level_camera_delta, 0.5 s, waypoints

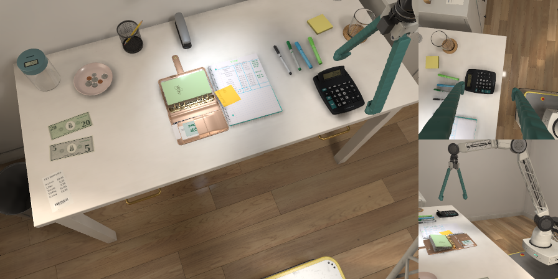R 467 934 610, 0 100 1, 32 1 -95, 190. Camera 1081, -1 92 40, 100 1 0

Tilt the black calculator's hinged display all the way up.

R500497498499500500500
